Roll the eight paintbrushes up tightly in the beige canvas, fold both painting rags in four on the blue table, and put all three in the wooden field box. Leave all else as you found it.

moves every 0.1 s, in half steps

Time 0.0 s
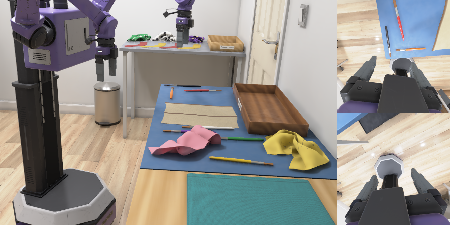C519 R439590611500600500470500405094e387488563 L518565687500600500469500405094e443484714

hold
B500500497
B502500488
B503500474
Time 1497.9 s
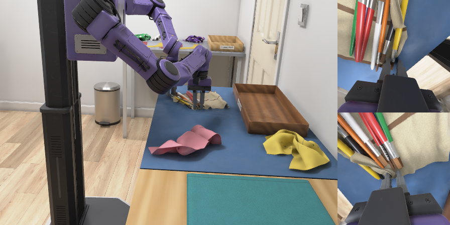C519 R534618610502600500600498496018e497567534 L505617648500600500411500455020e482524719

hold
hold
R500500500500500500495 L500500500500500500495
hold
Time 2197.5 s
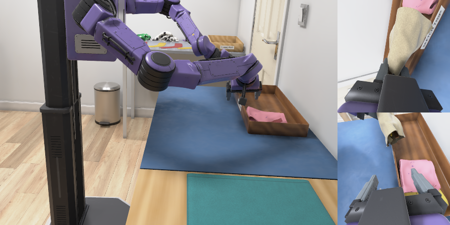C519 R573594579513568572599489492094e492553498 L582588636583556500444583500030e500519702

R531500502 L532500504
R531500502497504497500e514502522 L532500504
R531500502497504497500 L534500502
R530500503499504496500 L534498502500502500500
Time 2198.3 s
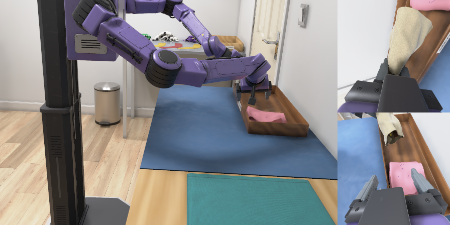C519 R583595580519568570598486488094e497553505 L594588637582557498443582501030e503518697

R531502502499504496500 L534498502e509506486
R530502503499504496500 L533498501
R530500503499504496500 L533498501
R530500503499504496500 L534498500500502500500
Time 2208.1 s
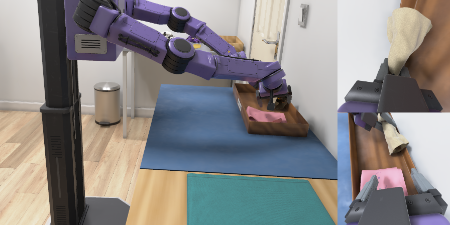C519 R606600584533567566594474479094e507548529 L624605636581559496441581503030e511533668

hold
hold
hold
hold
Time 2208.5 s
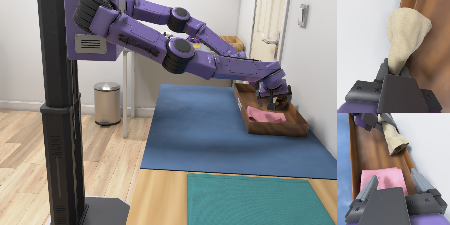C519 R606600584533567566594474479094e507548529 L624605636581559496441581503030e511533668

hold
hold
hold
hold
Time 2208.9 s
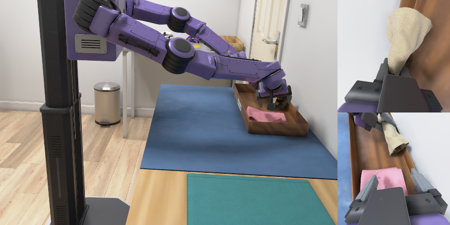C519 R606600584533567566594474479094e507548529 L624605636581559496441581503030e511533668

hold
hold
hold
hold
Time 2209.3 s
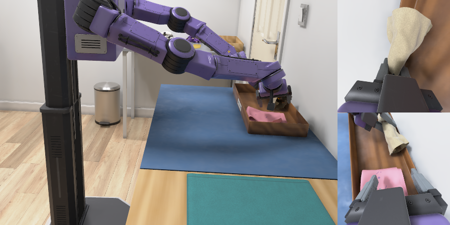C519 R606600584533567566594474479094e507548529 L624605636581559496441581503030e511533668

hold
hold
hold
hold
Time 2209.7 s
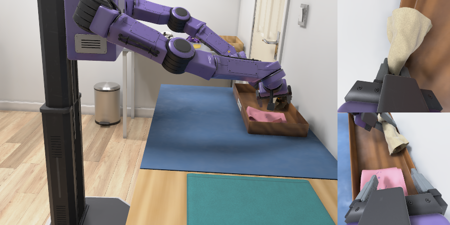C519 R606600584533567566594474479094e507548529 L624605636581559496441581503030e511533668

hold
hold
hold
hold
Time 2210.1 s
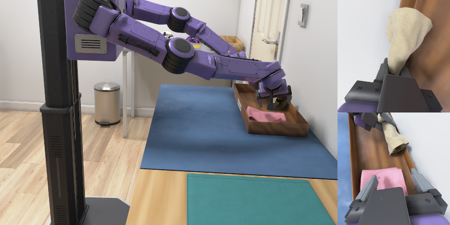C519 R606600584533567566594474479094e507548529 L624605636581559496441581503030e511533668

hold
hold
hold
hold
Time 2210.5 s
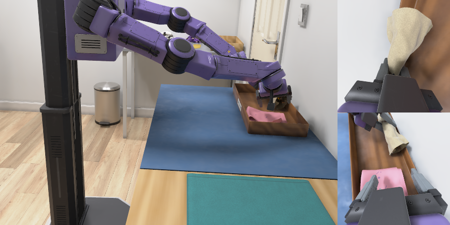C519 R606600584533567566594474479094e507548529 L624605636581559496441581503030e511533668

hold
hold
hold
hold
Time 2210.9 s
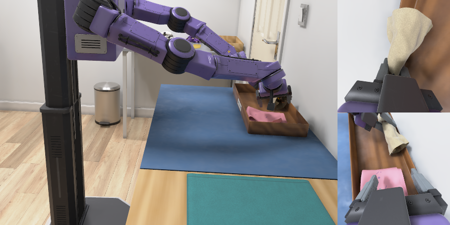C519 R606600584533567566594474479094e507548529 L624605636581559496441581503030e511533668

hold
hold
hold
hold
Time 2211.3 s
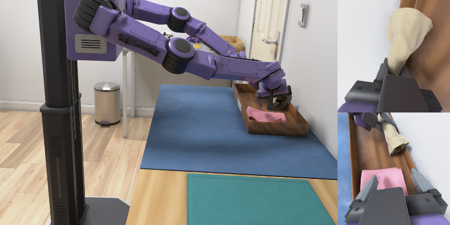C519 R606600584533567566594474479094e507548529 L624605636581559496441581503030e511533668

hold
hold
hold
hold
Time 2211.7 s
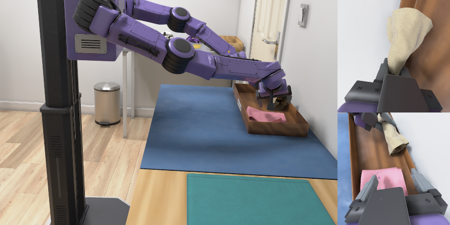C519 R606600584533567566594474479094e507548529 L624605636581559496441581503030e511533668

hold
hold
hold
hold
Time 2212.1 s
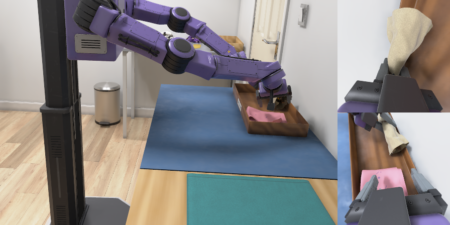C519 R606600584533567566594474479094e507548529 L624605636581559496441581503030e511533668

hold
hold
hold
hold
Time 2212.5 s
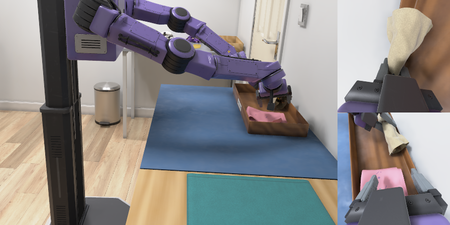C519 R606600584533567566594474479094e507548529 L624605636581559496441581503030e511533668

hold
hold
L497500500
hold
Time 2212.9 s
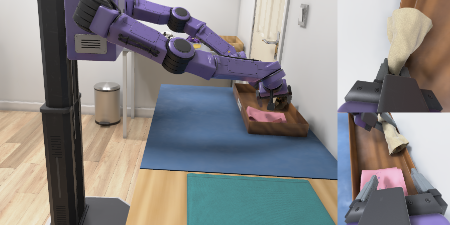C519 R606600584533567566594474479094e507548529 L624605636581559496441581503030e511533668

L494500500500500503500e499504508
L492498499e499498511
L487500501500500503500e500498516
L486500502500500503500
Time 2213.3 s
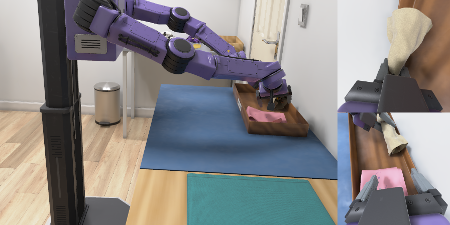C519 R606600584533567566594474479094e507548529 L623605636580560496440580503030e511533670

L483502502501500504500
L482500500500500506500
L480502501501500507500
L480502501
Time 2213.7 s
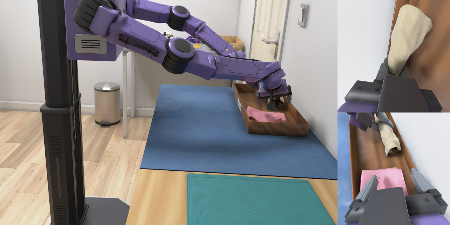C519 R606600584533567566594474479094e507548529 L620605636578562496438578503030e511532673

L480502501500500506500
L482502500500500506500
L483502502501500507500
L482504500501500507500
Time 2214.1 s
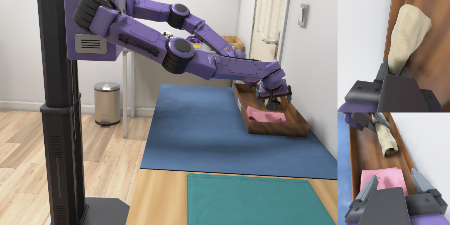C519 R606600584533567566594474479094e507548529 L617606637576565496435576503030e511530675

L482506500501500507500
L480506501501500507500
L481506503501500507500
L481504503501500507500
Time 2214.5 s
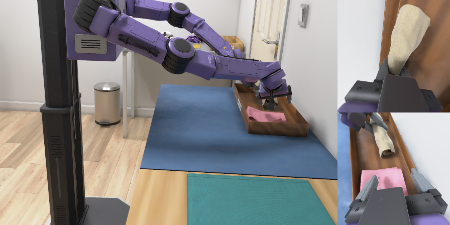C519 R606600584533567566594474479094e507548529 L614607637573568497432574503030e511528676

L482504500500500506500
L482504500500500506500
L482506500500500506500
L483506502501500507500
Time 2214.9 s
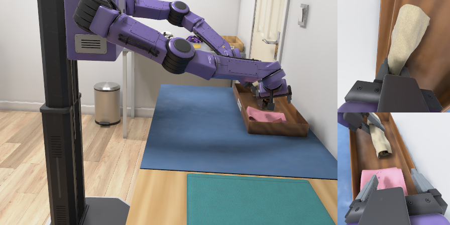C519 R606600584533567566594474479094e507548529 L611608637571570497430571503030e510527678

L483506502501500507500
L482504500501500507500
L482504500501500507500
L483504502501500507500
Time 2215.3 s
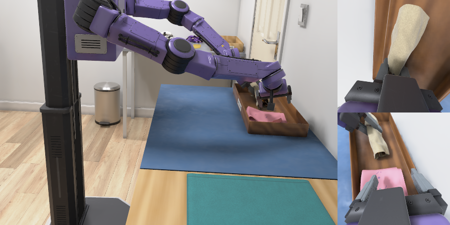C519 R606600584533567566594474479094e507548529 L608609637568573497427568503030e510526679

L483504502501500507500e498502510
L484504500500500506500e496502511
L486502499500500506500
L490502501
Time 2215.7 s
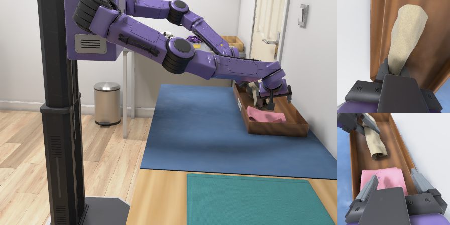C519 R606600584533567566594474479094e507548529 L605610637566575497425566503030e510526681

L493500501500500503500
L494500500
hold
L497500500
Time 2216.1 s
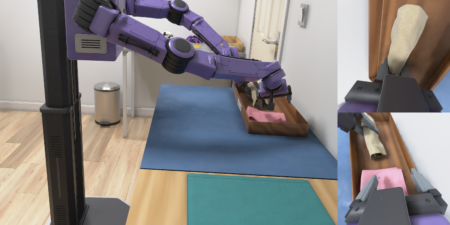C519 R606600584533567566594474479094e507548529 L604610637564577497424564503030e510526681

hold
hold
hold
hold
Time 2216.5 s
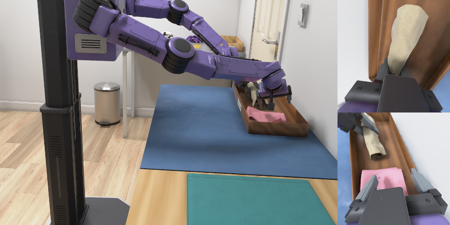C519 R606600584533567566594474479094e507548529 L604610637564577497424564503030e510526681

L500498500
hold
hold
hold
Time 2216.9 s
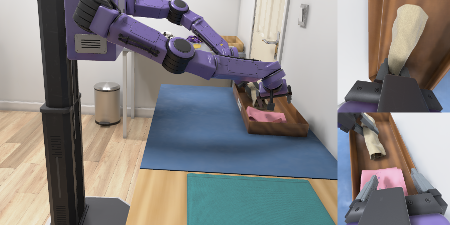C519 R606600584533567566594474479094e507548529 L604610637564577497424564503029e510526681

hold
hold
hold
hold
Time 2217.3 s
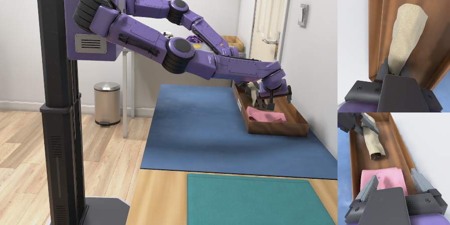C519 R606600584533567566594474479094e507548529 L604610637564577497424564503029e510526681

hold
hold
hold
hold
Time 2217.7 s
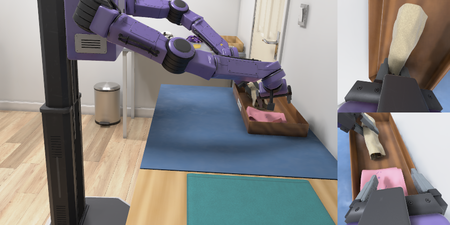C519 R606600584533567566594474479094e507548529 L604610637564577497424564503029e510526681

hold
hold
hold
hold
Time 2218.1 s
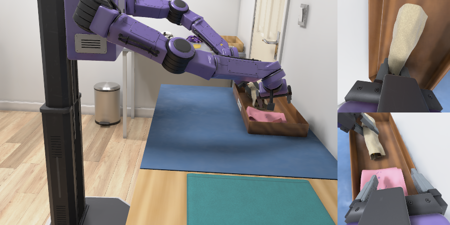C519 R606600584533567566594474479094e507548529 L604610637564577497424564503029e510526681

hold
hold
hold
hold
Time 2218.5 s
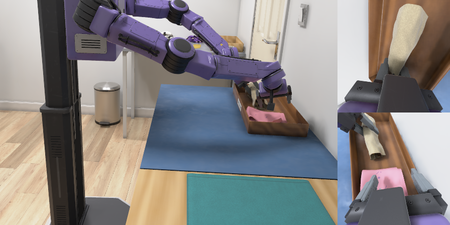C519 R606600584533567566594474479094e507548529 L604610637564577497424564503029e510526681

hold
hold
hold
hold
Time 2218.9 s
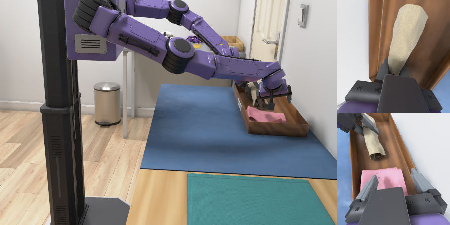C519 R606600584533567566594474479094e507548529 L604610637564577497424564503029e510526681

hold
hold
hold
hold
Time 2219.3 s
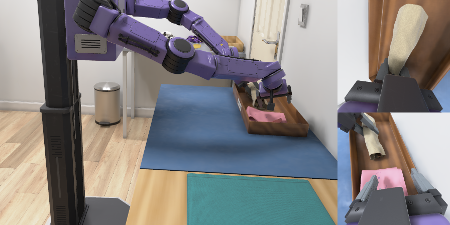C519 R606600584533567566594474479094e507548529 L604610637564577497424564503029e510526681

hold
hold
hold
hold
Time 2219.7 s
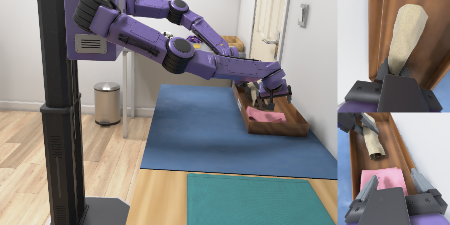C519 R606600584533567566594474479094e507548529 L604610637564577497424564503029e510526681

hold
hold
hold
hold
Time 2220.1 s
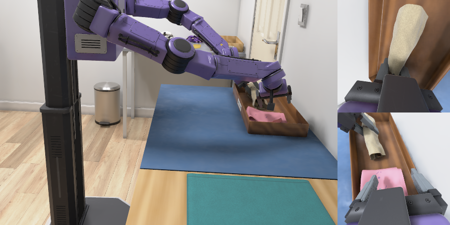C519 R606600584533567566594474479094e507548529 L604610637564577497424564503029e510526681

hold
hold
hold
hold
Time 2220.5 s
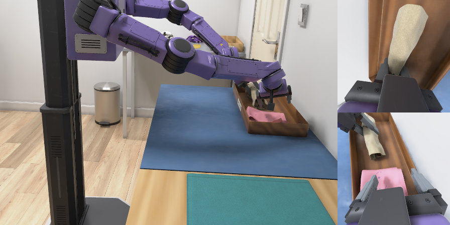C519 R606600584533567566594474479094e507548529 L604610637564577497424564503029e510526681

hold
hold
R497500500 L497500500500500503500
R493500501500498503500 L496502498
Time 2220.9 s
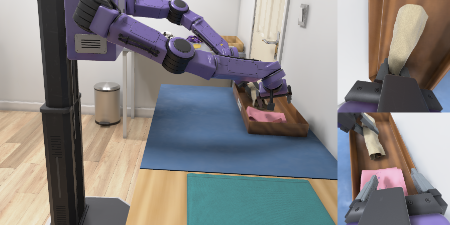C519 R606600584533567566594474479094e507548529 L604610637564577497423564503029e510526681

R489502502 L493502498501500504500
R486502502501496504500 L493504498501500507500
R484502503501496504500 L493504498501500507500
R484502503501496504500 L493504498499500508500
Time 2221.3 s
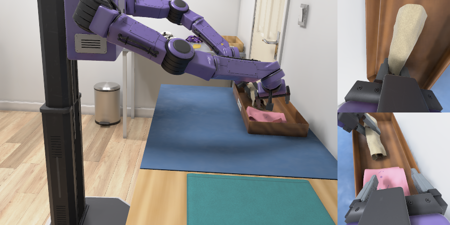C519 R604601585531568567595476481094e507548528 L603611637562579497421562504029e510525680

R483502504501496504500 L490504498499500508500
R481502503501496504500 L490504498501500507500
R483500502501496504500 L490504498501500507500
R483500502501496504500 L493504498501500507500
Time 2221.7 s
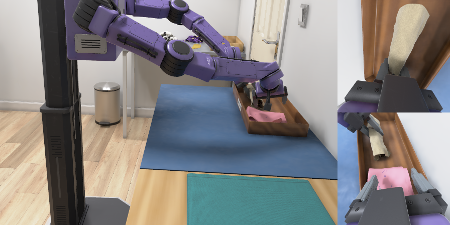C519 R601601585527568568596479483094e506549526 L601612637558582497419558504029e510525680

R484502503501496507500 L493504498499500508500
R484504503 L493504498501500510500
R484502503500496506500 L492504499
R483502502501496504500 L492502499501500507500
